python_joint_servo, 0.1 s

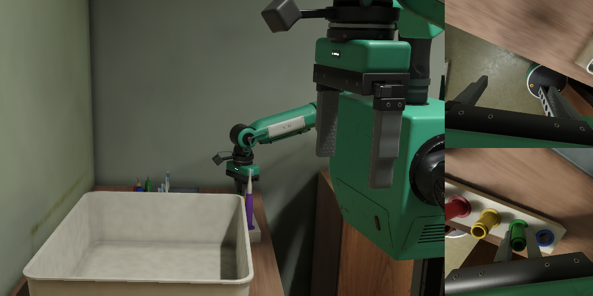R joints 88 121 -105 128 -99 77 -17, 239 -575 60, -1 0 -100, 41 -91 0, 22. L joints 166 67 -135 97 119 -115 25, 432 488 474, 0 0 -100, 0 -100 0, 110. Torso joints 597. Base. Camera 685 968 606, -23 -95 -23, -97 23 2
right.servo_j([1.541, 2.114, -1.828, 2.227, -1.733, 1.343, -0.297])
right.gripper.move(0.022)
left.servo_j([2.906, 1.172, -2.350, 1.691, 2.069, -2.010, 0.440])
left.gripper.move(0.110)
torso.move(0.597)
base.move(0.000, 0.000, 0.000)

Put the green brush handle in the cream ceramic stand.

right.servo_j([1.540, 2.114, -1.826, 2.226, -1.732, 1.344, -0.298])
right.gripper.move(0.034)
